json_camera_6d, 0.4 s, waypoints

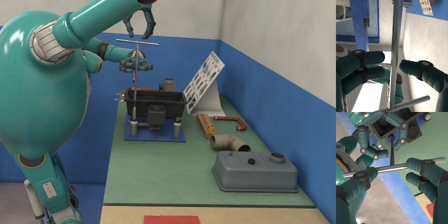R -109 -289 1312, -7 94 32, 92 19 -35, 39, tips 0 -29 145, 12 28 147, -12 27 146. L -123 -165 1344, 5 31 -95, 100 5 7, 18, tips 0 18 129, 12 -17 130, -12 -17 131. Base. Camera 572, 7 -94 -32
{"right": {"position": [-0.109, -0.289, 1.312], "rotation": [0.391, -0.269, 0.880, 0.918, 0.189, -0.350], "gripper": 0.039, "thumb": [0.000, -0.029, 0.145], "index": [0.012, 0.028, 0.147], "middle": [-0.012, 0.027, 0.146]}, "left": {"position": [-0.123, -0.165, 1.344], "rotation": [-0.066, 0.948, 0.311, 0.996, 0.047, 0.070], "gripper": 0.018, "thumb": [0.000, 0.018, 0.129], "index": [0.012, -0.017, 0.130], "middle": [-0.012, -0.017, 0.131]}, "base": [0.000, 0.000, 0.000]}

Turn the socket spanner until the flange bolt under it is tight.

{"right": {"position": [-0.115, -0.284, 1.314], "rotation": [-0.517, -0.312, 0.797, 0.853, -0.110, 0.510], "gripper": 0.039, "thumb": [0.000, -0.029, 0.145], "index": [0.012, 0.028, 0.147], "middle": [-0.012, 0.027, 0.146]}, "left": {"position": [-0.123, -0.165, 1.344], "rotation": [-0.066, 0.948, 0.311, 0.996, 0.047, 0.070], "gripper": 0.017, "thumb": [0.000, 0.017, 0.129], "index": [0.012, -0.017, 0.130], "middle": [-0.012, -0.017, 0.131]}, "base": [0.000, 0.000, 0.000]}
